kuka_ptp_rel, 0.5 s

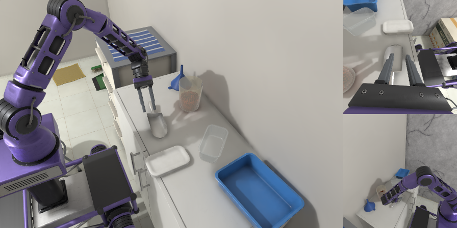R joints -30 44 -7 98 -37 73 -33, 468 36 93, -11 -75 -65, -98 17 -4, 33. Torso joints 86. Camera 223 -680 799, 31 64 -70, 90 -44 1

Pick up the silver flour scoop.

PTP_REL {A1 0.10, A2 0.50, A3 0.39, A4 -0.64, A5 0.31, A6 -0.48, A7 -0.16}
